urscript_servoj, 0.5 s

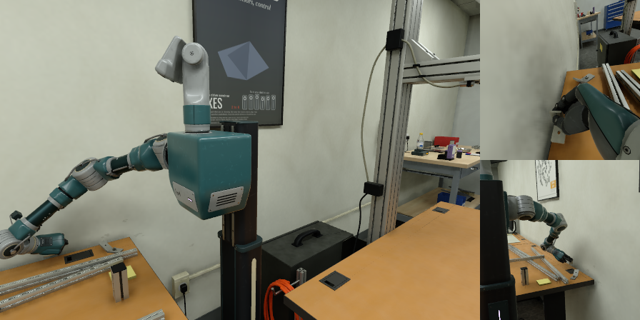R joints 66 52 -104 58 -114 107 37, 401 -561 63, -10 -77 -62, -99 12 1, 0, tips 15 37 124, 23 51 126, 7 53 124, -10 41 57, -22 41 52. Torso joints 702. Camera 397 642 591, -60 -78 -18, -80 60 1
servoj([1.1454, 0.9016, -1.8229, 1.0107, -1.9927, 1.8740, 0.6517])
rq_move(255)
set_thumb([0.015, 0.037, 0.124])
set_index([0.023, 0.051, 0.126])
set_middle([0.007, 0.053, 0.124])
set_ring([-0.010, 0.041, 0.057])
set_little([-0.022, 0.041, 0.052])
set_torso([0.702])

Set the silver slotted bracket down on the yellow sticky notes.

servoj([1.1500, 0.9032, -1.8251, 1.0155, -1.9908, 1.8774, 0.6532])
set_thumb([0.016, 0.048, 0.120])
set_index([0.022, 0.045, 0.123])
set_middle([0.006, 0.048, 0.122])
set_ring([-0.011, 0.042, 0.056])
set_little([-0.022, 0.042, 0.051])
set_torso([0.748])
